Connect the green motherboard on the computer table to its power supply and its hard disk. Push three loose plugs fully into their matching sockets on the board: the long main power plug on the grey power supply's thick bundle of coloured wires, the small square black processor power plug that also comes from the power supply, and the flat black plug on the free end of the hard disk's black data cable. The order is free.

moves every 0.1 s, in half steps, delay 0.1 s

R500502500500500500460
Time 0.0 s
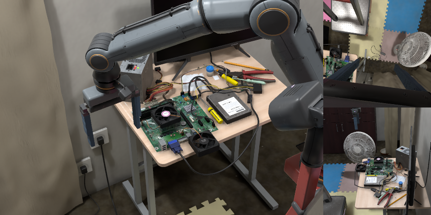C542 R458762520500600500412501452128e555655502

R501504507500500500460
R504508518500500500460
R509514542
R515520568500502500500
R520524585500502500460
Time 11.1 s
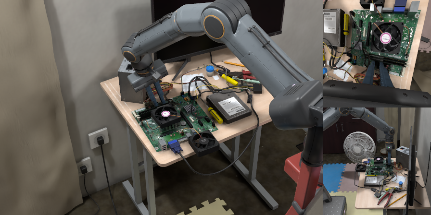C542 R486821616523597511413526458017e534692552

hold
hold
R500500497
R499500496
hold
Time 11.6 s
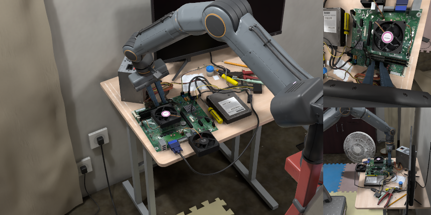C542 R487821617523597510413525458017e535692552

hold
R499504496501500501500
R500510497499500504496
R503510500494500511500
R503510503492500520500
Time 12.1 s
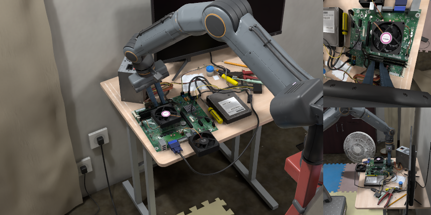C542 R486822616521597510412523458017e535692552

R503508503489500523500
R503506503489500523500
R503508500492500517500
R503508500496500510500
hold
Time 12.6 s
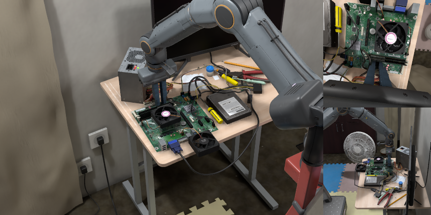C542 R487822617502600501410503457013e542687556

R499508496499500501500
hold
hold
R500506494503500497504
R500506494503500494500
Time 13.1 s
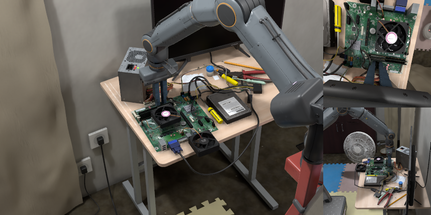C542 R487822617502600501410502457013e542687555

R500502494503500491500
R499498496504500487500
R500496497508500483500
R500494497511500480500
R497494497511500477500
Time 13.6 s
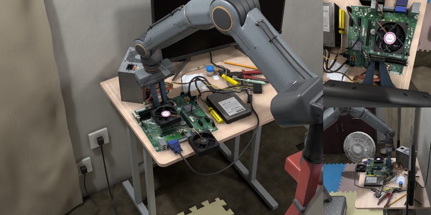C542 R487821617515599507411516458017e538689553

R497498497511500477500
R499500496507500484500
R500500497504500493500
hold
R501504501
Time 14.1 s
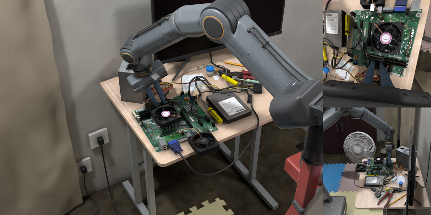C542 R487820616526596513414529459017e533693551

hold
hold
R501502501
R501504501
R501506501
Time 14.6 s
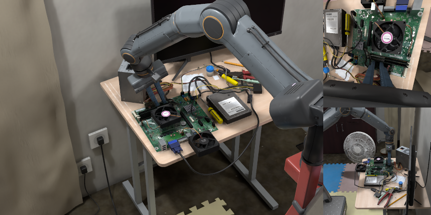C542 R487821617526596513414529459017e534693552

R501508501
R500510500
R500510497
R500510497
R499510499
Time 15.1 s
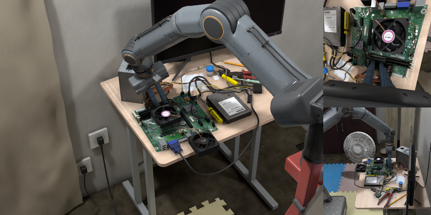C542 R488824618526596513414529459017e533694552

R500508500
hold
hold
R500502500
R500498500
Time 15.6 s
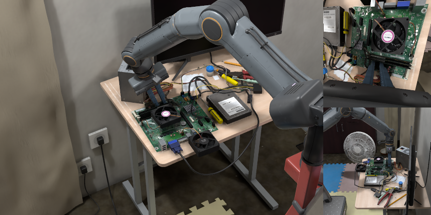C542 R488824618526596513414529459017e533695553

R499492501
R497488500500500500492
R497490497
hold
R497498497500500500500
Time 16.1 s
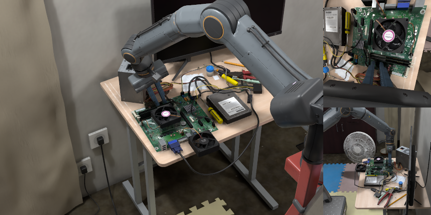C542 R488822618526596513414529459016e533694552

R499498499499500501500
R500500500499500504500
R501500501497500506500
R501500501497500506500
R501502501
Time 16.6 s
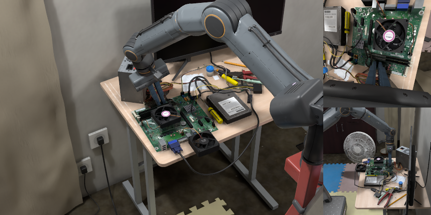C542 R488821619523597511413525458008e535692553

hold
hold
hold
hold
hold
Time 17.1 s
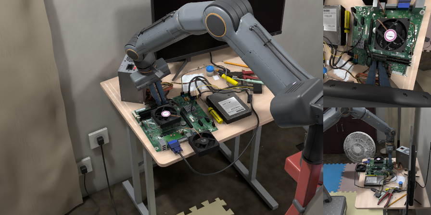C542 R488822619522597510413525458008e535692553

hold
R499500496
R497500494
R499500496
R500500497
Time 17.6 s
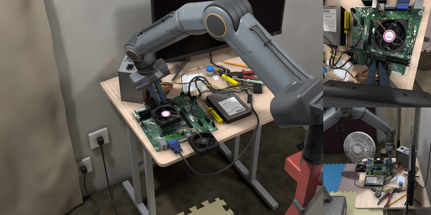C542 R487821618522597511413525458008e535692553

hold
hold
hold
R500502500
R501502501
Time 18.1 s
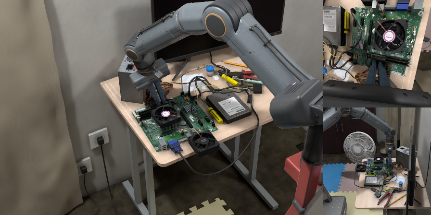C542 R487821618522597511413525458008e535692553

R503504500
R501506499
R500506497
R499508499
R499508499
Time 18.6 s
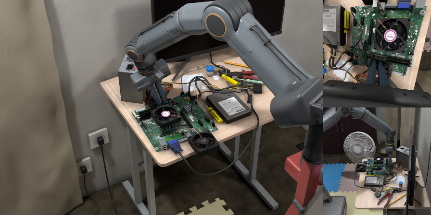C542 R488823619522597510413525458008e535693553

hold
hold
hold
hold
R501506499499500504500
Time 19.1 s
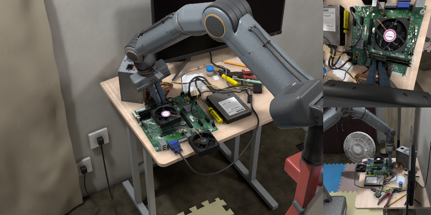C542 R488823619522597511413525458008e535693553

R501506499496500510500
R501506499492500517500
R501506499489500520500
R501506499489500520500
R500506497492500517500
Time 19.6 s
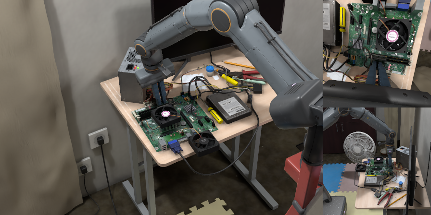C542 R488823619510599504410511457008e539690555

R499504499496500510500
hold
hold
R499504496503500500492
hold
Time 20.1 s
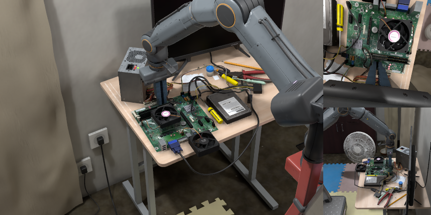C542 R488823619504600501410504457008e542688556

hold
hold
hold
hold
hold
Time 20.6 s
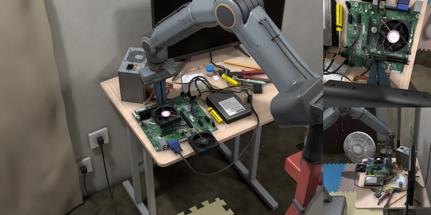C542 R488823618503600502410504457004e542688556

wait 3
R500498500
R499488499
R499470499
R497458497500498500500
R496454493499492501500
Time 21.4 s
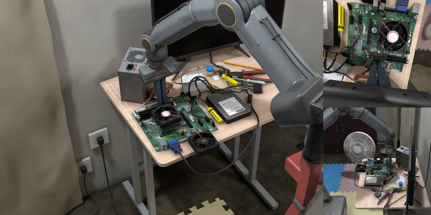C542 R488820619503600502410504457004e543686555

R496454490499486501500
R500456489499478501500
R500462486497470503500
R500472486497466503500
R501482484499464501500
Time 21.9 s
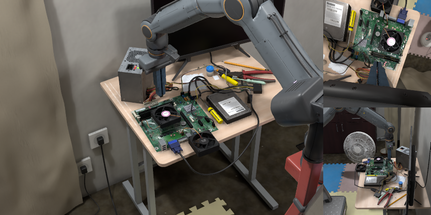C542 R487808617501600500419501442004e547679551

R503492480500464500500
R504498479500466500500
R504502479500466500500
R503504477500464500500
R501502476500464500500
